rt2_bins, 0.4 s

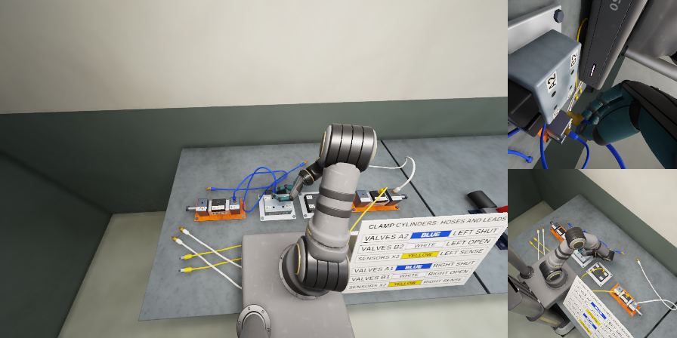R 321 52 950, 23 88 -41, -97 26 0, 8, tips 15 28 105, 19 49 105, 5 48 105. Base. Camera 13 154 1543, 59 -3 -81, -6 -100 0

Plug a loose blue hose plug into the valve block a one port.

0 128 128 124 124 114 128 255 128 128 128 128 128 128 128 128 128 128 128 128
